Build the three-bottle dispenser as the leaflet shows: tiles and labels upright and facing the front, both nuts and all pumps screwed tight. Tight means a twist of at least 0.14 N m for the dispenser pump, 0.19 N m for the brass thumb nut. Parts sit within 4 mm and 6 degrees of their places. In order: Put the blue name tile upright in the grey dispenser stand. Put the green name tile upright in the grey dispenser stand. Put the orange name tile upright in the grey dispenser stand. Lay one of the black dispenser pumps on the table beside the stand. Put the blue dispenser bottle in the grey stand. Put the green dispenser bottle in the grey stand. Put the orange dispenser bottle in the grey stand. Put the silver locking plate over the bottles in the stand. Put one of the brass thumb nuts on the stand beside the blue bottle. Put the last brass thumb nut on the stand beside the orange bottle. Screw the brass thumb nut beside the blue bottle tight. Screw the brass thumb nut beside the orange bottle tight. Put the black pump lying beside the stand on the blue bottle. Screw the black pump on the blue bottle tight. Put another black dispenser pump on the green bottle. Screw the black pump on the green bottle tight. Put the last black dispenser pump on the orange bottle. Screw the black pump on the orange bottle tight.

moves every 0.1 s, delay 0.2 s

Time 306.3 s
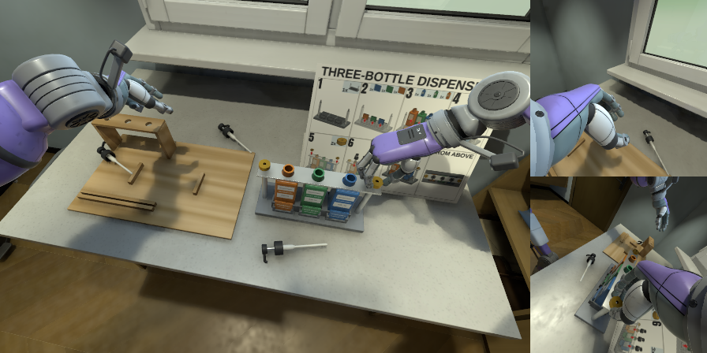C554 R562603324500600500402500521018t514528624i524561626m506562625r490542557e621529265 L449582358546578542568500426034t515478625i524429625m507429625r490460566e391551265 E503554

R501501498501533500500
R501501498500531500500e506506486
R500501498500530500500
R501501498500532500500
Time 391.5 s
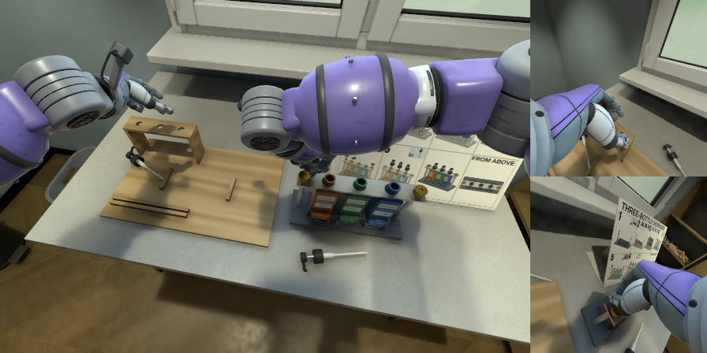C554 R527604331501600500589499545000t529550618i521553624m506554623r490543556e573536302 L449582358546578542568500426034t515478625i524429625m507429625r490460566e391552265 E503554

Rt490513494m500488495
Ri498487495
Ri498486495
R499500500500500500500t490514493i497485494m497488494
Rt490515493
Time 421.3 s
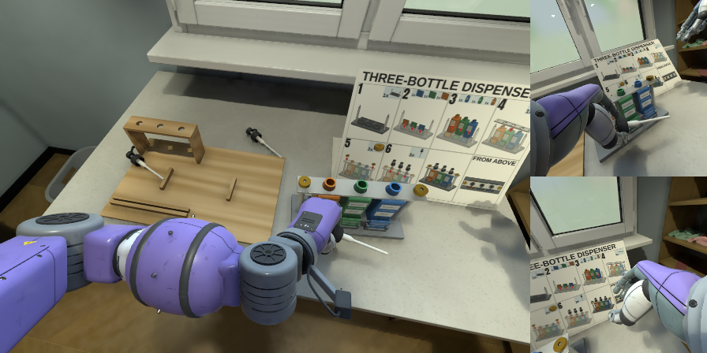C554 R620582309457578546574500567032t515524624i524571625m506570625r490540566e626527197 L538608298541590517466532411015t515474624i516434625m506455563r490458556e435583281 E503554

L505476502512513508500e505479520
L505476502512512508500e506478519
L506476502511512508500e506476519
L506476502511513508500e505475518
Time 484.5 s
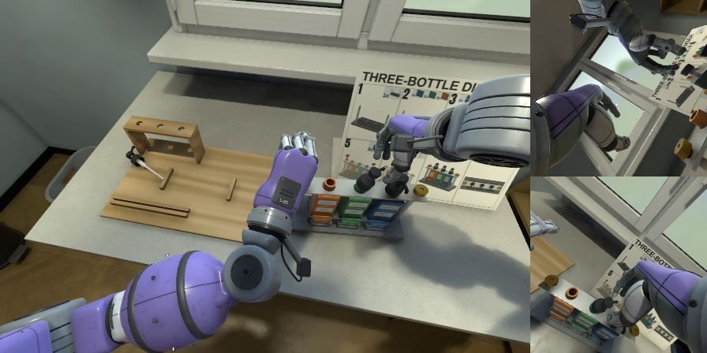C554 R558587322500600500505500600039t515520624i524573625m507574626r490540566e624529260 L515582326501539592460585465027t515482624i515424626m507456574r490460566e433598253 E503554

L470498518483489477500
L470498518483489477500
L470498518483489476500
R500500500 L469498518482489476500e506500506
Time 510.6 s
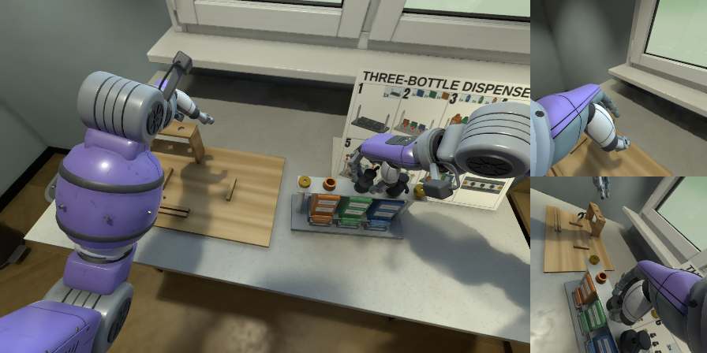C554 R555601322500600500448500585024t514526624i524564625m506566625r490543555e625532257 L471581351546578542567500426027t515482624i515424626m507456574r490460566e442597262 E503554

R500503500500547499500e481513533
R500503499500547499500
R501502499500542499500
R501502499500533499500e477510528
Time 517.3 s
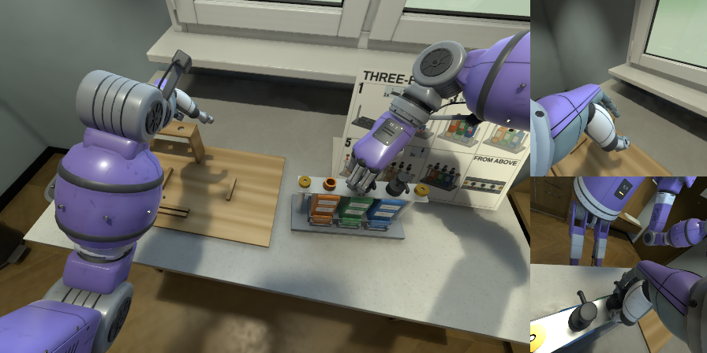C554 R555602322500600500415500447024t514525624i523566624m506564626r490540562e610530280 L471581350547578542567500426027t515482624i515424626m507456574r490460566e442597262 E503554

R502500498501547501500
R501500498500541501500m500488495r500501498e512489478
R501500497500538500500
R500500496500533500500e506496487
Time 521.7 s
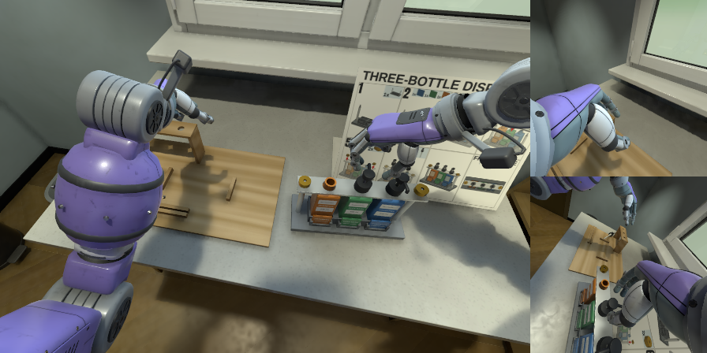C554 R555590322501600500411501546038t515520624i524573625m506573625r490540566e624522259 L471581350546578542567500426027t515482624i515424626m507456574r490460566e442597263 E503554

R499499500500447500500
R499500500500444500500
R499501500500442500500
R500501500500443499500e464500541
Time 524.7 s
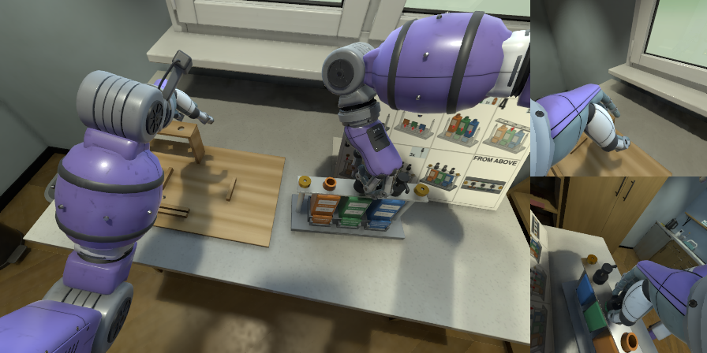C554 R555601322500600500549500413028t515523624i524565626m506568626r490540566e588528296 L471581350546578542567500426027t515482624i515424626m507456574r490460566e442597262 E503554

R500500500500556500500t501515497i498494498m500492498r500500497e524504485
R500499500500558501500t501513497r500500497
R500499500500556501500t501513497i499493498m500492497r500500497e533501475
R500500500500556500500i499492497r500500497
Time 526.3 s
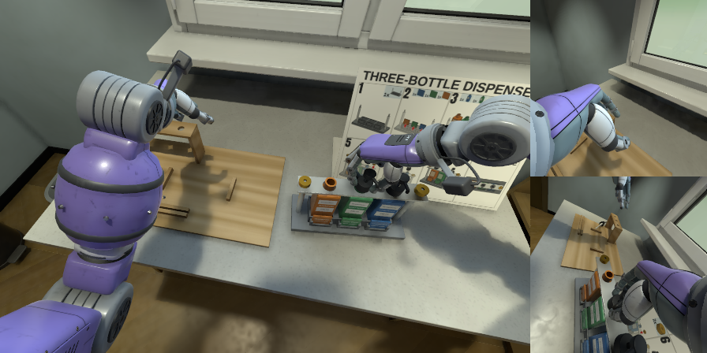C554 R555602322500600499429501570024t515527624i524564625m506567625r490543556e624525260 L471581350546578542567500426027t515482624i515424626m507456574r490460566e442597262 E503554

R501500500501539500500
R501500500501545499500
R501500500500553499500
R501500500501556499500e474513541
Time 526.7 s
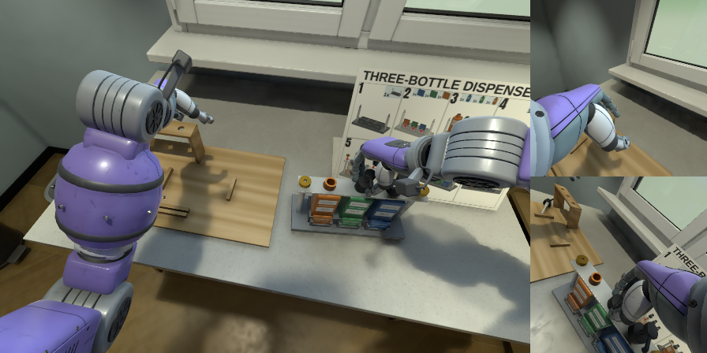C554 R555602322499600499475500597024t516527624i524564625m506567625r490543556e624530260 L471581350546578542567500426027t515482624i515424626m507456574r490460566e443597262 E503554

R501500500501557499500
R501499500500557499500
R501499499499555499500e463510537
R501500499500547499500e467496532
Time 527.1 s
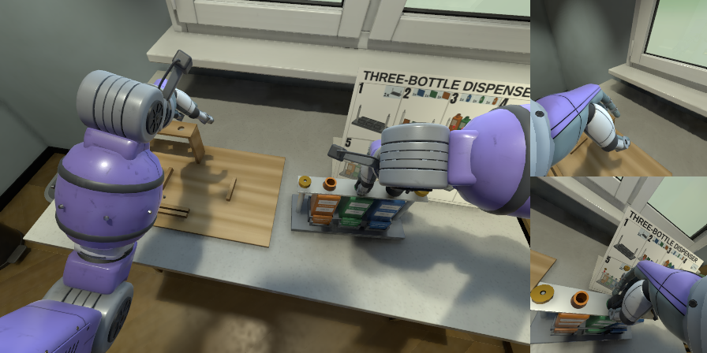C554 R555602322499600500554500584024t516526624i524564625m506567625r490543556e614536275 L471581350546578542568500426027t515482624i515424626m507456574r490460566e443597262 E503554

R500499499500536499500e474488524
R500499499500521499500e484489514
R500499499
hold
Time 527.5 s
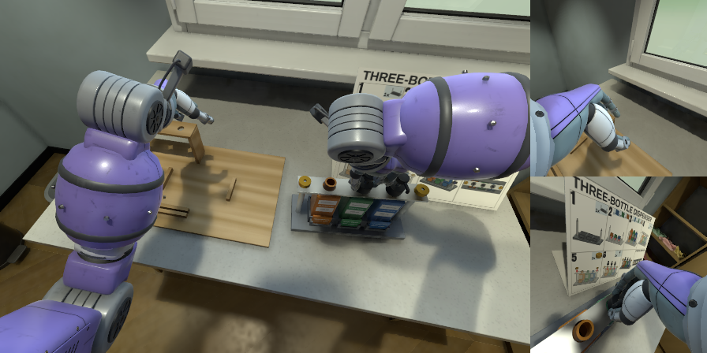C554 R555602322500600500593500536024t516526624i524564625m506567625r490543556e600537288 L471581350546578542568500426027t515482624i515424626m507456574r490460566e443597262 E503554

R500499499500500500500
hold
R500500499
hold
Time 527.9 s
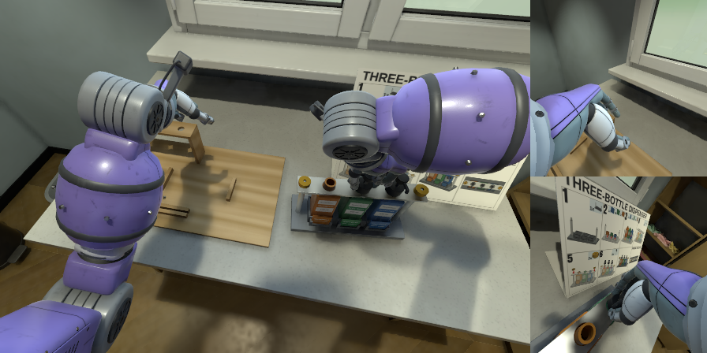C554 R555602322500600500594500533024t516526624i524564625m506567625r490543556e599536289 L471581350546578542567500426027t515482624i515424626m507456574r490460566e442597262 E503554

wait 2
R500499499500498500500t499512497i498493498m500493498
Rt500505499i499497499m500497499
R500499499500497500500t500499500i501500500m500501500
R500497499t500499500i500501500
R500489498500500500500t500498500i500501500m500501500e500489501
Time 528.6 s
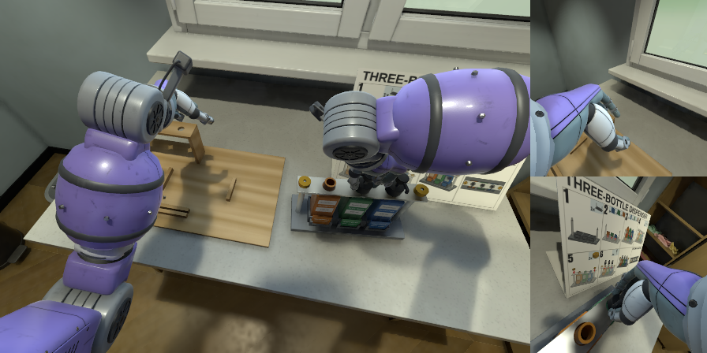C554 R555602322500600500594500534024t516526624i524564625m506567625r490543556e599536289 L471581350546578542567500426027t515482624i515424626m507456574r490460566e442597262 E503554

R500481498499500500500t500498500i499502500m500502500e503484500
R499478499499489500500t500496500i500503500m500504500e507483496
R500480500500475500500t499497500i500506500m500504500r500498504e516483488
R500484500500461501500i500505500r500499505e526483478
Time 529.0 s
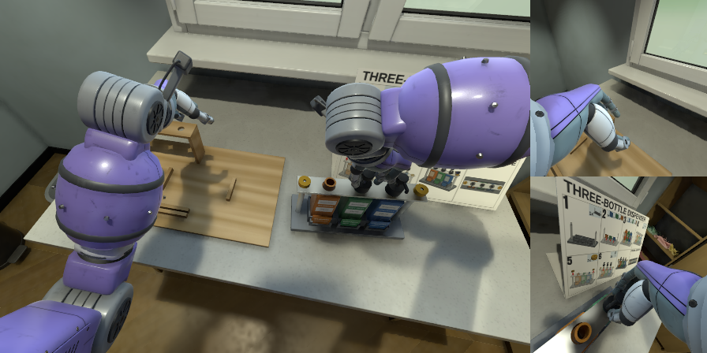C554 R555598322500600500594500535028t516524624i524566625m506569625r490543556e599532290 L471581351546578542567500426027t515482624i515424626m507456574r490460566e442597262 E503554

R501491500500451501500t499499500r500499505e533486468
R500497500500446500500m501501500r500499506e538492460
R500499500500444500500r500499505
R500500500500443501500
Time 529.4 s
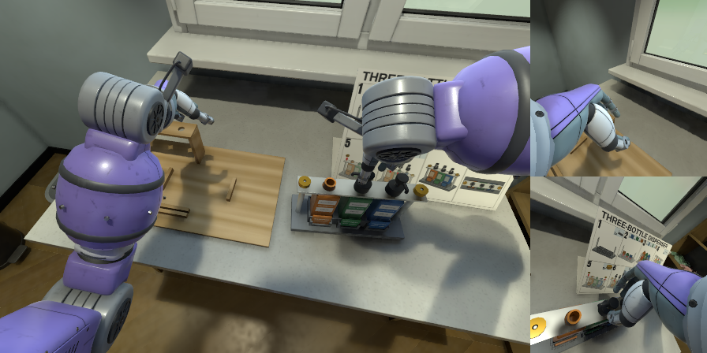C554 R555592322500600499564500577036t515521624i524572625m506573625r490541561e609525281 L471581351546578542567500426027t515482624i515424626m507456574r490460566e442597262 E503554

R500500500500445501500e528496454
R501500500500450501500
R500499500500456502500
R500500501500459502500
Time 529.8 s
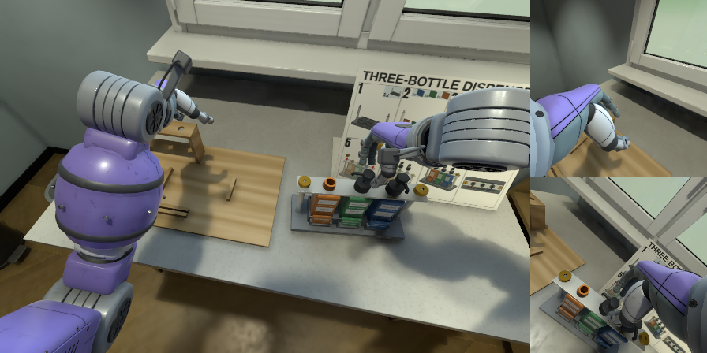C554 R555591322501600499487501599037t515521624i524573625m507573625r490540566e622524263 L471581350546578542567500426027t515482624i515424626m507456574r490460566e442597262 E503554

R501500501500462501500
R501500501500463501500
R500499501500464501500e496495509
R500499502500462501500
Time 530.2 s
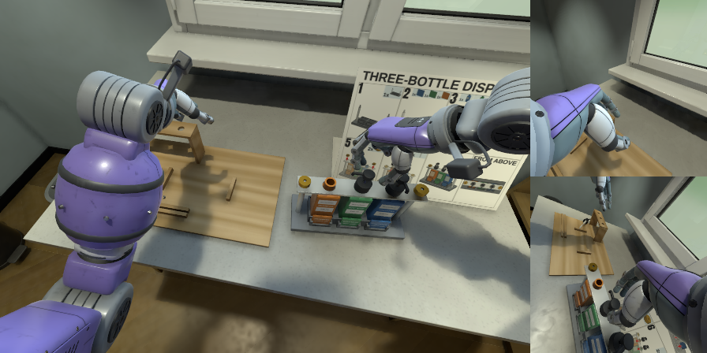C554 R555591321501600499432502573037t515521624i524573625m507573625r490540566e625522257 L471581350546578542567500426027t515482624i515424626m507456574r490460566e442597262 E503554

R500500501500460501500
R499501500500455501500e486506527
R499500500500449501500
R499499500500446500500
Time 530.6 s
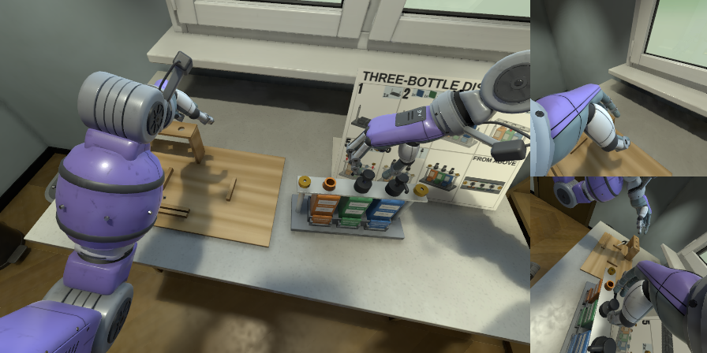C554 R555591322501600499404501527037t515521624i524573625m507573625r490540566e622523263 L471581351546578542567500426027t515482624i515424626m507456574r490460566e442597262 E503554

R499500500500444500500e469504541
R500501500500444500500
R500500500500444500500e465499535
R500501500500444499500
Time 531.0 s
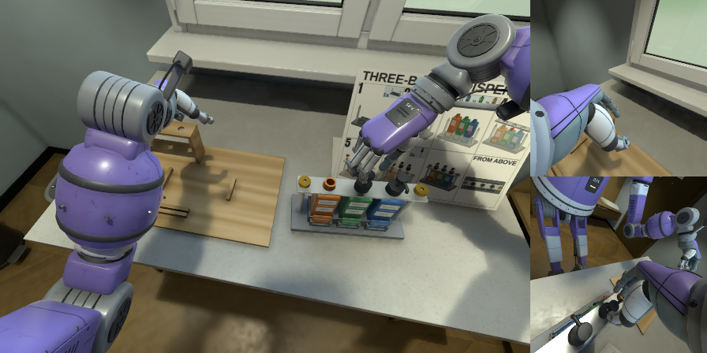C554 R555591322500600500412500452037t515521624i524573625m507573625r490540566e612525277 L471581350546578542568500426027t515482624i515424626m507456574r490460566e442597262 E503554

R501500500500445498500e466496527
R501503500500450498500
R501507501501459499500
R500515500501473499500e486504509
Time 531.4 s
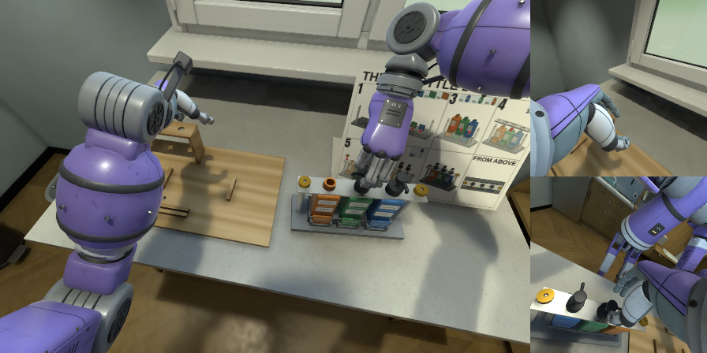C554 R555591322499600500475499403037t515521624i524573625m507573625r490540566e598525290 L471581351546578542568500426027t515482624i515424626m507456574r490460566e442597262 E503554

R500521500500488499500e490505506
R501522500
R501518500
R501511500
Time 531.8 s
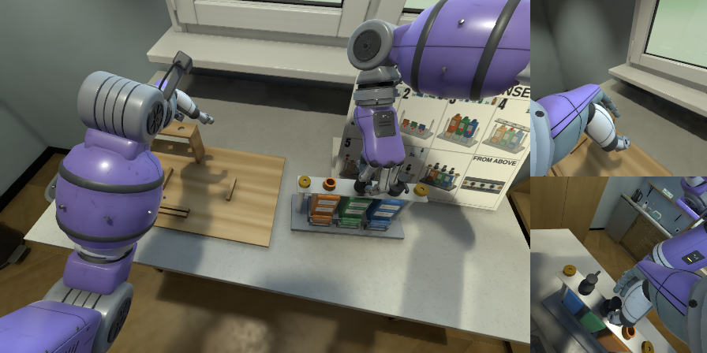C554 R555597322500600500516500401037t515521624i524573625m507573625r490540566e592526295 L471581351546578542567500426027t515482624i515424626m507456574r490460566e442597262 E503554

R500505500
hold
hold
hold
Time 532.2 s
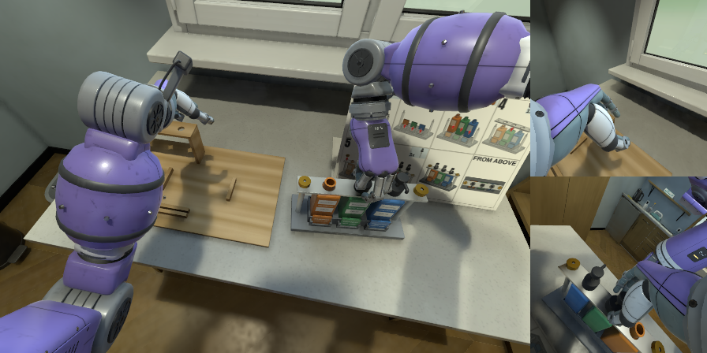C554 R555602322500600499517499401037t515521624i524573625m507573625r490540566e591529295 L471581351546578542567500426027t515482624i515424626m507456574r490460566e442597262 E503554

Rt500505500i499495500m500495500
hold
Ri500495500m500495500
Rt500499500i500495500m500495500
Ri500495500m500495500
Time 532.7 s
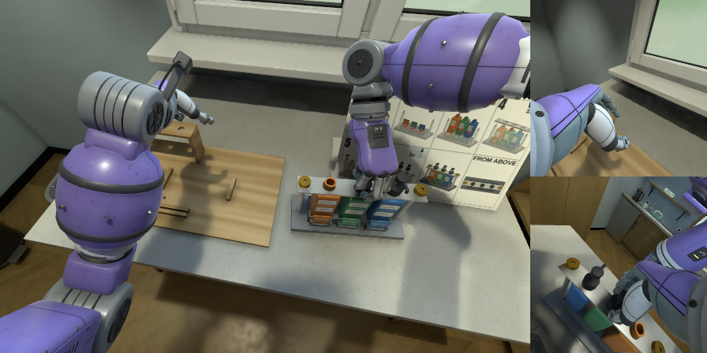C554 R555602322500600500517500401030t515524624i523568625m507569625r490540566e591529295 L471581351546578542567500426027t515482624i515424626m507456574r490460566e442597262 E503554

Ri500499500m500495500
R500500500500506500500m500494500
R500500500500518500500t500503500i500498500m500499500
R500500501500532500500t501509499i499495499m500497498r500500499
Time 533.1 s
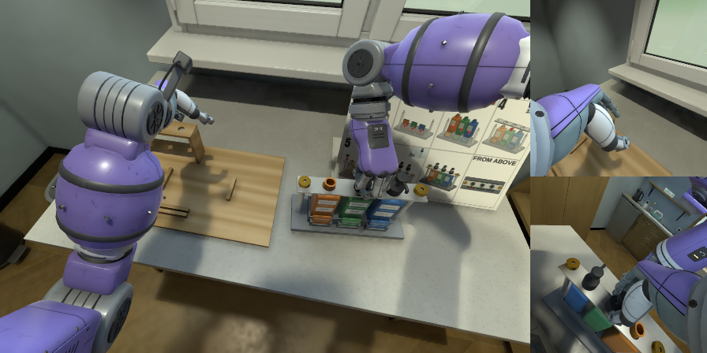C554 R555602322500600500516500401028t515521625i524565626m507564626r490540566e591529295 L471581351546578542567500426027t515482624i515424626m507456574r490460566e442597262 E503554

R500500501501545500500t501514497i499493498m499496497r500500497e523502485
R501500500501552500500t502517496i499492497m499493496
R501500499500555500500m499493497r500500497e534500473
R501500499500555501500t504515496r500500497
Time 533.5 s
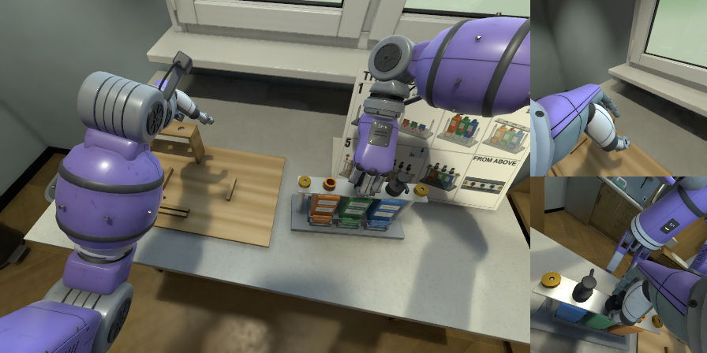C554 R555602322500600500465501406025t514524624i524564625m506563625r490540564e597530291 L471581350546578542567500426027t515482624i515424626m507456574r490460566e442597262 E503554

R501499500500555501500i499492498e536497463
R501500500500555501500r500501497
R501500499500555501500e530492461
R501500499501551501500
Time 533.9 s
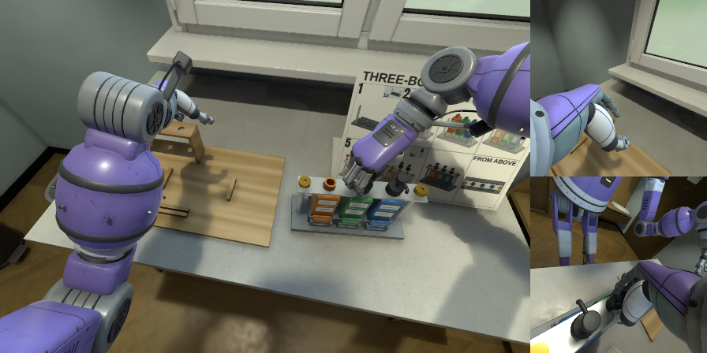C554 R555602322501600500408501461024t513525624i524564625m506563625r490540560e611530279 L471581351547578542567500426027t515482624i515424626m507456574r490460566e442597262 E503554

R501500499501544500500t504514497i498491497m500492497r500501497
R501500498500541500500
R500500498500537501500
R500500497500533501500
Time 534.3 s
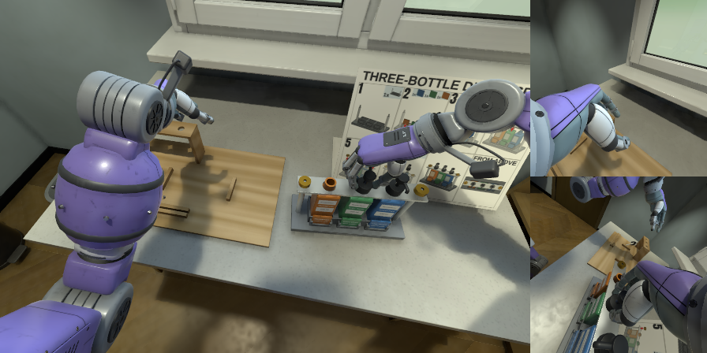C554 R555602322501600500405501530024t514525624i524564625m506564625r490542557e621527265 L471581350546578542567500426027t515482624i515424626m507456574r490460566e442597262 E503554

R499500497500531500500e506506488
R499500497500532500500e505518488
R499500497501536500500t506514497r500501500e503525490
R499500498501541500500e499528497
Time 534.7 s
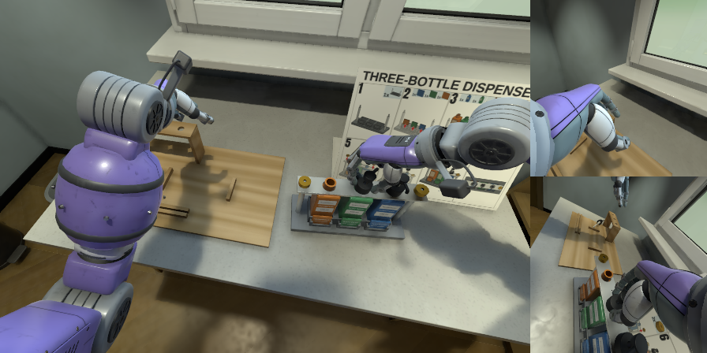C554 R555602322500600500430500571024t513525624i524564625m506564625r490542556e624526260 L471581350546578542567500426027t515482624i515424626m507456574r490460566e442597262 E503554

R499500498501541500500
R499499498501536500500
R498499498501524500500
R498499498500512500500
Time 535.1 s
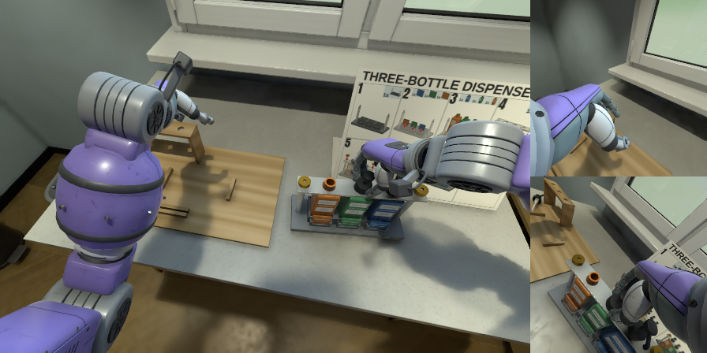C554 R555602322500600500479500598024t515525624i524565625m506564625r490543556e624536258 L471581350546578542567500426027t515482624i515424626m507456574r490460566e442597262 E503554

R498499498500503499500
Rt503513497i498488497
hold
Rt503520494i498485495m500488495
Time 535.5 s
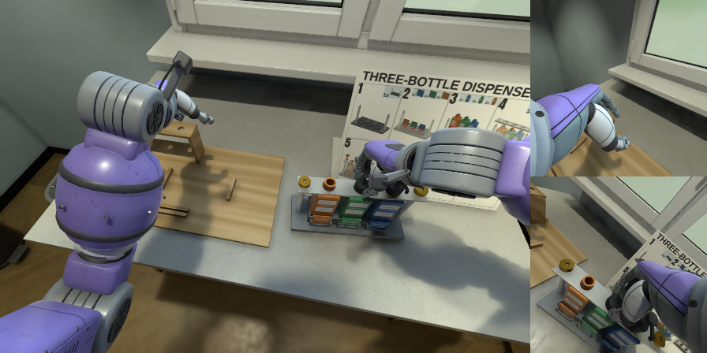C554 R555602322500600501496499600024t516525624i524566625m506564625r490543556e622538262 L471581350546578542567500426027t515482624i515424626m507456574r490460566e442597262 E503554

Rt503522493i498484494m500487494
R499500498500504500500i497484495
R498500498500511500500i497484495
R498499498500516500500t504522493
R498499499500518500500
R498499499500518499500
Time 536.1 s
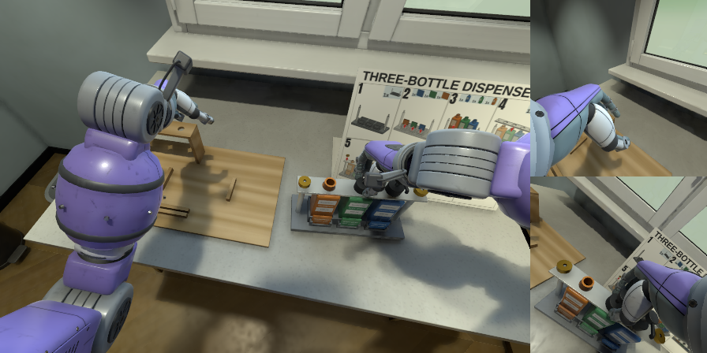C554 R555602322500600501503499600023t515526624i524565626m506564625r490543556e621539263 L471581351546578542567500426027t515482624i515424626m507456574r490460566e442597262 E503554

R499499499500518499500e489504517
R499499499500518499500
R499499499500518499500
R499499499500518500500
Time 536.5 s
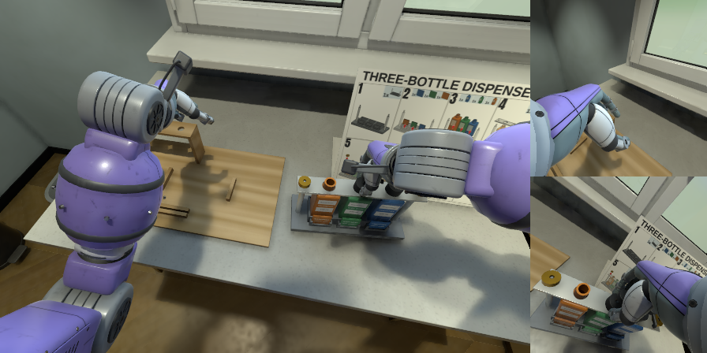C554 R555602322500600501529499596023t516526624i524565626m506563625r490543556e617542269 L471581350546578542567500426027t515482624i515424626m507456574r490460566e442597262 E503554

R499499499500518500500
R499499499500518499500
R499499499500518499500
R499499500500518499500e486505513
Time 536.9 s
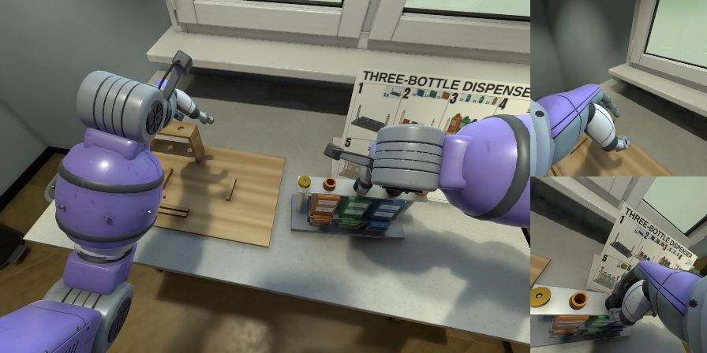C554 R555602322500600501553499585023t516526624i524565626m506563625r490543556e612544274 L471581350546578542567500426027t515482624i515424626m507456574r490460566e442597262 E503554

R499499500500518500500t502522493
R499499500500518500500t501519495i498486496m500490496e487502512
R499499500500518499500t502521494i498485495m500489496e487498514
R499499500500517499500t502519495i498486496m499490496e487495514
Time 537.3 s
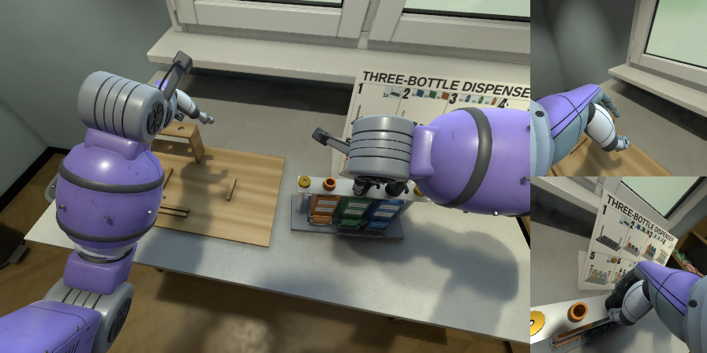C554 R555603322501600500574499567023t516525624i524565626m506563625r490543556e607547280 L471581351546578542567500426027t515482624i515424626m507456574r490460566e442597262 E503554

R500500500500517499500t502516496i497488496m499492496e488493513
R500499500500518500500t503516496e488492512
R500499500500519500500m500492497e489489512
R500499500500518500500i498489497e489487512
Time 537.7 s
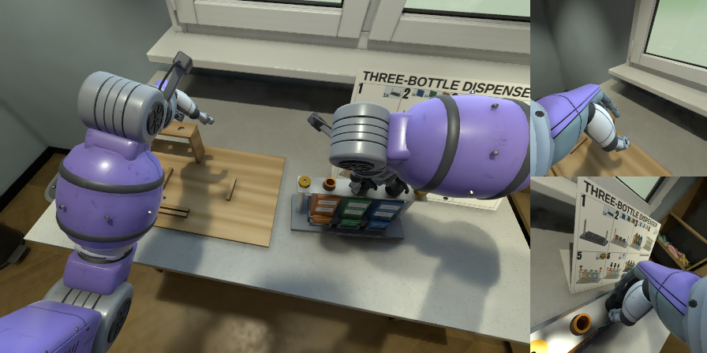C554 R555603322501600500589499546024t514525624i524564626m506563625r490543556e602546285 L471581351546578542567500426027t515482624i515424626m507456574r490460566e442597262 E503554

R500499499500518499500t504518495e489488511
R500499499500518499500t505520494i498487496m500490496e489489510
R500500500500519500500t506523493i498486495m499488495e489487510
R500500500500516500500t506524493e492489508
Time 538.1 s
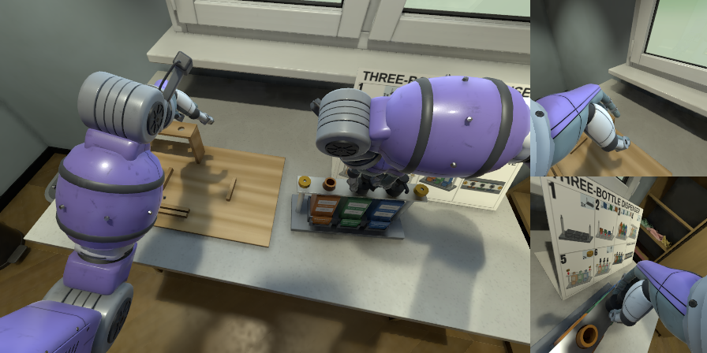C554 R555603322501600500598499521024t513525624i523564626m506563625r490543556e597541290 L471581351546578542567500426027t515482624i515424626m507456574r490460566e442597262 E503554

Rt507524493i498486495
R500499499t509524493
hold
hold
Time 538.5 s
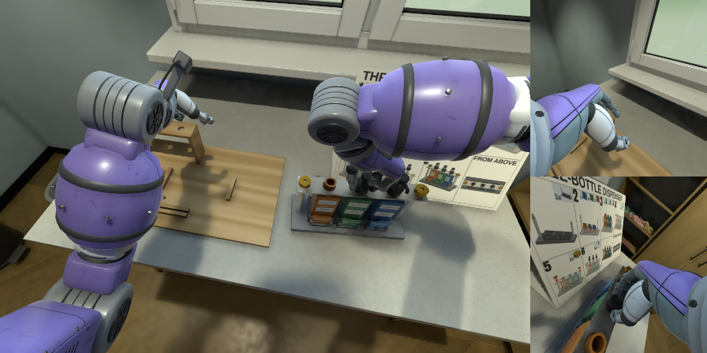C554 R555602322502600500600498500023t511525624i524563625m506563625r490543556e594537293 L471581350546578542567500426027t515482624i515424626m507456574r490460566e442597262 E503554

Rt505513497i498493498m500494497
Rt499500500i499500500m500500501
Rt500499500i500501500m500501500
Rt500499500i500501500m500501500
Rt501498500i500502500m500502500
Rt500498500i500502500m500503500
Rt502494500i500509500m500508500r500498504
Rt502497500i499507499r500499505
